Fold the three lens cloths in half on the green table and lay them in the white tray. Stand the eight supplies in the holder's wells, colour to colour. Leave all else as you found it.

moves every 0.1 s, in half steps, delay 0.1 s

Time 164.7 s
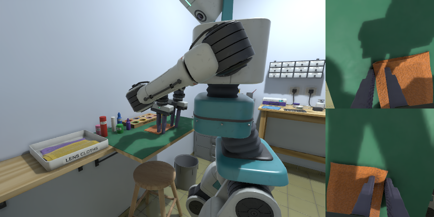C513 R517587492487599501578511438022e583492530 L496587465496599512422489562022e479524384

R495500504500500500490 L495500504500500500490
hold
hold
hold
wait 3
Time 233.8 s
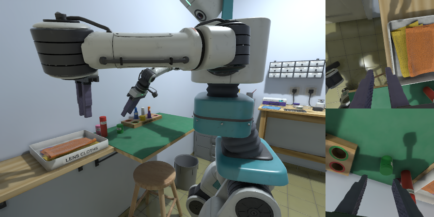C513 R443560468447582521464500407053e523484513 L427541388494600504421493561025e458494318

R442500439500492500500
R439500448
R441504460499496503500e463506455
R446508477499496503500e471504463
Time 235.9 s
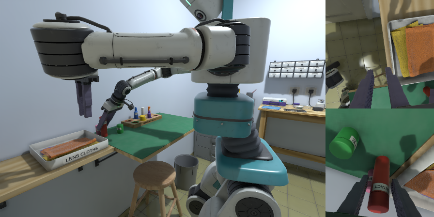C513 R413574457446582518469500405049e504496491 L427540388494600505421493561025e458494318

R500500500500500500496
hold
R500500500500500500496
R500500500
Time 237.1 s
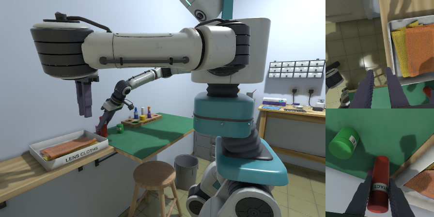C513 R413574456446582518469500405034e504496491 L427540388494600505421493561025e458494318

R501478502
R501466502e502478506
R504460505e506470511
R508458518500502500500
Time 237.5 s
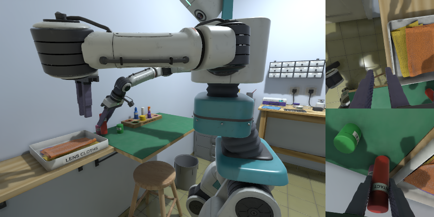C513 R413568457446582518469500405034e505492492 L427540388494600505421493561025e458494318

R514458537500504500500
R519462559500506500500
R526470576500506500500
R531482583500506500500e542484552
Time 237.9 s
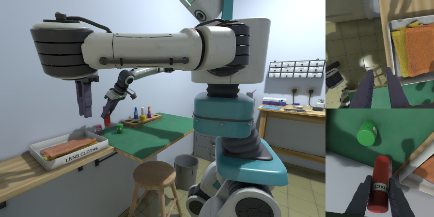C513 R417560469446582520466500406034e511488501 L427540388494600505421493561025e458494318

R531492584500508500500e545484549
R534500588500508500500
R540502592500508500500
R542500592500508500500
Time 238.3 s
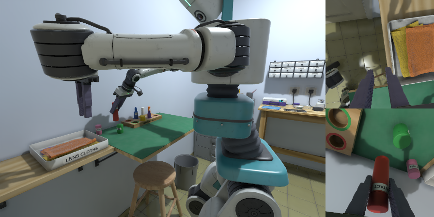C513 R425559488447582522461500408034e522486513 L427541388494600505421493561025e458494318

R541502588499510498500e552496538
R537504576501508497500
R535506562502508499500
R531516551
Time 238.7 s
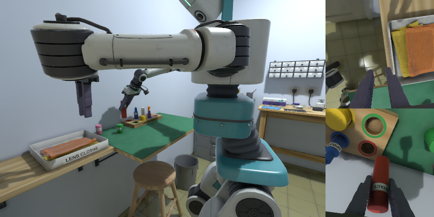C513 R433560505449582526455500411034e533486520 L427540388494600505421493561025e458494318

R525524540500504500500
R514524525
R505520509
R501516502
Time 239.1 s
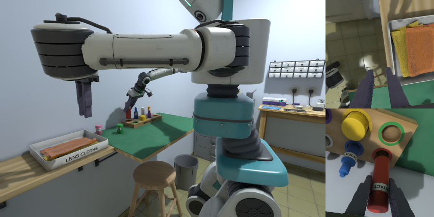C513 R437564511449582527454500411034e537488522 L427540388494600505421493561025e458494318

R499512498
hold
R500500500
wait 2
R500500500
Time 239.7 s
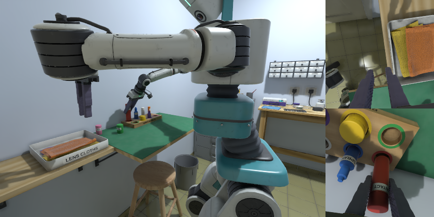C513 R437567511449582527454500411034e537489522 L427540388494600505421493561025e458494318

R501502502
R501504502
R501506502
R500510500
R499512498
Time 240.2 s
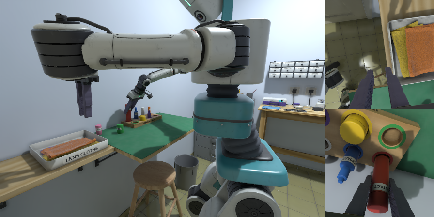C513 R437567511449582527454500411034e537490522 L427540388494600505421493561025e458494318

R500514500
R502516499e497500499
R502516499
R500512500
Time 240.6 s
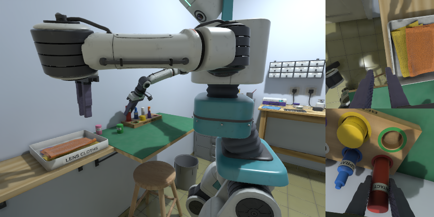C513 R437571511449582527453500411034e536491522 L427540388494600505421493561025e458494318

R500510500
R499506498
hold
hold
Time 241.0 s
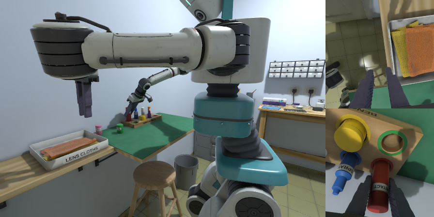C513 R437573511449582527453500411034e536492522 L427541388494600505421493561025e458494318

R500500500
hold
R500500500500500500517
hold
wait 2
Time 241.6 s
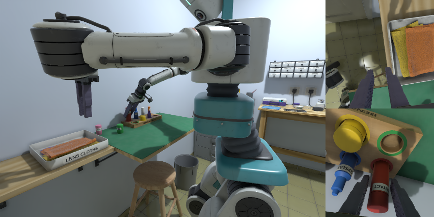C513 R437573511449582527454500411051e535492522 L427540388494600505421493561025e458494318

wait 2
R504494499
R509484495
R516474491
R522468491
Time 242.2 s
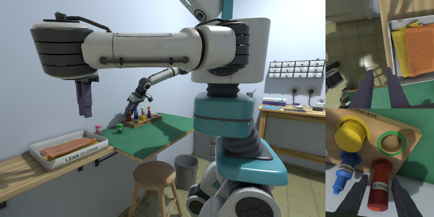C513 R438571510449582527454500411051e536491522 L427540388494600505421493561025e458494318

R532460483
R541456478
R539464477
R527476474500498500500e511484503
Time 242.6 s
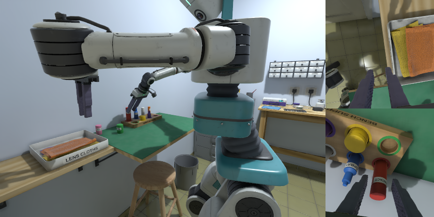C513 R446562506449582527454500411051e543487525 L427540388494600505421493561025e458494318

R502490460500496500500
R475498443499494498500
R453502425499492498500
R441504416500492500500
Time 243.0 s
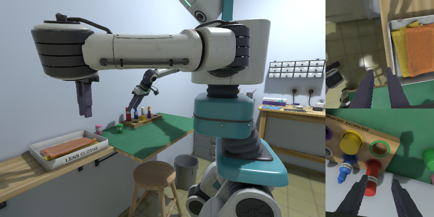C513 R446560498448582525456500410051e540486524 L427540388494600505421493561025e458494318

R439504415500492500500e421500452
R441504420500492500500e427498448
R441508427500494500500e435504447
R436512430499494503500e441512446
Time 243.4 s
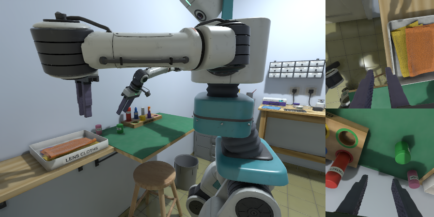C513 R433561480448582522461501408051e523486513 L427540388494600505421493561025e458493318

R432512433499492503500e444516442
R434516439500492500500e447518439
R441520454500492500500e458518446
R450524468501492502500
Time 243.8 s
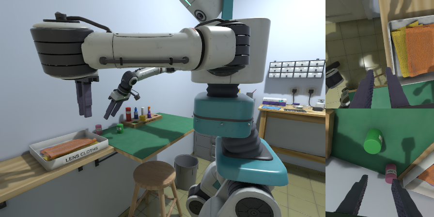C513 R417564464447582519467500406051e508490497 L427540388494600505421493561025e458493318

R458532488
R465540503
R470544510
R472542511
